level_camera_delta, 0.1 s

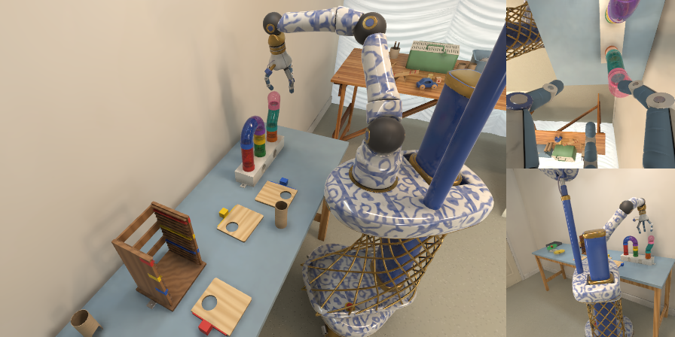R 102 547 1164, 18 98 12, -46 -2 89, 90, tips 0 -53 146, 46 27 146, -46 26 146. Base. Camera 903, -3 65 76, 100 5 0

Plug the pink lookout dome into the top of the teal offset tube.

done
